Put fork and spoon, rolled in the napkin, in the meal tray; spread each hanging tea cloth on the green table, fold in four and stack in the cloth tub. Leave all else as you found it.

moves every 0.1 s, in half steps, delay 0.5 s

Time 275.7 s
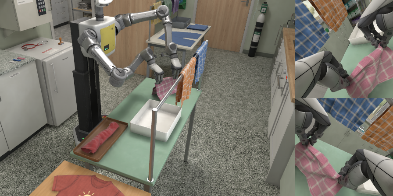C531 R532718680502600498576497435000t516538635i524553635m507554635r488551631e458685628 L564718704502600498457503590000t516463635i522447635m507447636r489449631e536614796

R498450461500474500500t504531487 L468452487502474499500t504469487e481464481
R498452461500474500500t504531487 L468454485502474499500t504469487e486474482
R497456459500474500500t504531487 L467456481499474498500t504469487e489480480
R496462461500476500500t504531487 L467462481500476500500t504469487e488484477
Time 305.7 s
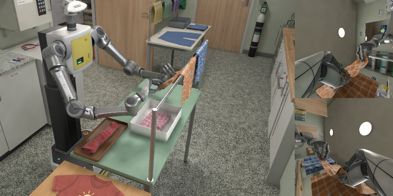C531 R530680591593515532494418557000t517542635i525555636m505552636r488552632e403711564 L547681632542515410545582535000t517457635i526447636m506448636r489449632e474717733

R472466511526496515500t504531486 L473462515492504528500t504470486
R472464511524498515500t504531486 L473460513495502529500t504470486
R472464511523500518500t504531486 L473460513499500528500t504470486
R472460511519502521500t504531486 L473456513501498529500t504470486
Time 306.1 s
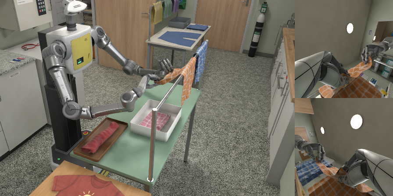C531 R524674593590520538503409541000t517542635i525555636m505552636r488552632e398712561 L542674635535520409528591530000t517457635i526447636m506448636r489449632e472718738

R472456511519504521500t504530486 L471452514503496528500t504470486
R470452512518504522500t504530486 L471450514503496528500t504470486
R470450512518504524500t504530486 L471448514503496528500t504470486
R472444511518504524500t504530486 L472444511504496530500t504470486
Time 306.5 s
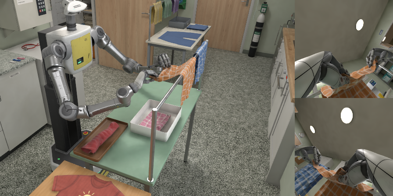C531 R519667595587523543514404524000t517542635i525555636m505552636r488552632e394711558 L537667637529524407508596527000t517457635i526446636m506448636r489449632e473716746

R472442511518506524500t504530486 L472442511504496530500t504470486
R472442511518506524500t504530486 L473440513503496528500t504470486
R470438512518506522500t504530486 L471438514503496528500t504470486
R472436511519504521500t504530487 L473436513505496530500t504470486e532360546
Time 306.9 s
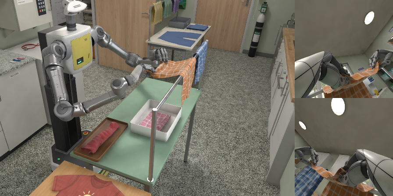C531 R513658598584532545530405511000t517542635i525555636m505552636r488552632e390703549 L531658640526531409487595529000t517457635i526446636m506448636r489449632e479705759

R472432511520504523500t504530487 L472434511505494530500t504470486e524354543
R472432511518504524500t504530487e500398462 L473432513505494528500t504470486e515360533
R471430509516504524500t504530486 L473432513505496528500t504470486
R471430509518504524500t504530486 L475432512505496528500t504470486
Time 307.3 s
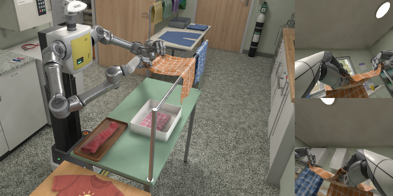C531 R508647600580539546546411497000t517542635i525555636m505552636r488552632e388689540 L526646642521538410467589530000t517457635i526446636m506448636r489449632e487682773

R472430511518504522500t504530486 L474434511505496528500t504470486
R476438510514504518500t504530487 L476440510504496524500t504470486
R480448509511504515500t504530487 L480448509502496520500t504470486
R485462505508504512500t504530487 L485462507503496516500t504470486
